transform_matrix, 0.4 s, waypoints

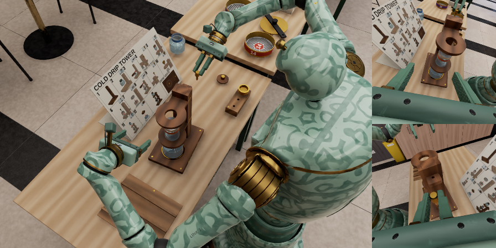R 497 -60 310, -8 86 -50, 100 9 0, 17. L 458 304 316, 24 -79 -57, -96 -29 0, 80. Base. Camera 16 566 1144, 36 -41 -84, -75 -66 0
right matrix: -0.049 0.995 -0.081 0.497 0.500 0.095 0.861 -0.060 0.865 0.002 -0.502 0.310; gripper: 0.017
left matrix: 0.165 -0.958 0.237 0.458 -0.542 -0.288 -0.789 0.304 0.824 0.002 -0.567 0.316; gripper: 0.080
base: 0.000 0.000 0.000

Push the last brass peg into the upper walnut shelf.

right matrix: -0.144 0.957 -0.250 0.497 0.484 0.289 0.826 0.002 0.863 -0.002 -0.505 0.338; gripper: 0.007
left matrix: 0.164 -0.958 0.237 0.458 -0.541 -0.288 -0.790 0.305 0.825 0.002 -0.566 0.316
